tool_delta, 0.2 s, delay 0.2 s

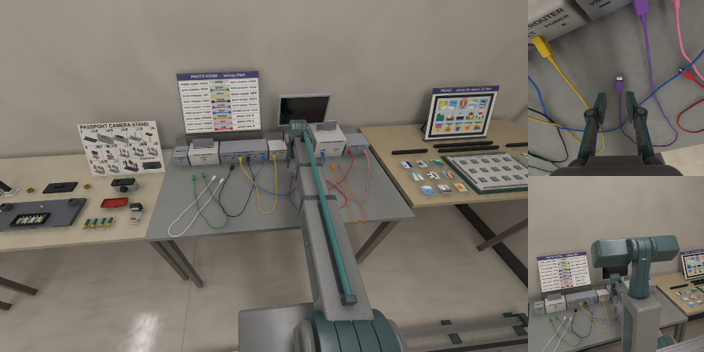R 146 731 757, 1 100 4, 98 0 -22, 31. Base. Camera 1659, 0 73 68, 100 0 0

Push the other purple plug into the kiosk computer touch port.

R496506500500500502501 B500500500
